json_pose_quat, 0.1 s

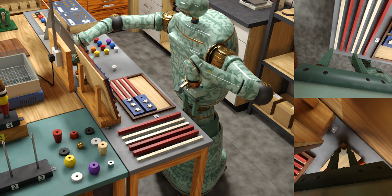R 623 -241 38, 6 9 -99, 80 -60 0, 27. L 360 378 162, -1 0 -100, 1 -100 0, 60. Base. Camera 1143 1408 1101, -40 -72 -57, -88 47 3
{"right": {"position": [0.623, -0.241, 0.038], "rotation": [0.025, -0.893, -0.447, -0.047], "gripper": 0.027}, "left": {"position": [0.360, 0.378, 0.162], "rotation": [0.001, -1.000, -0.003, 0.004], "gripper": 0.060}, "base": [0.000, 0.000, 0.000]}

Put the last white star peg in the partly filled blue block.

{"right": {"position": [0.622, -0.241, 0.050], "gripper": 0.000}}
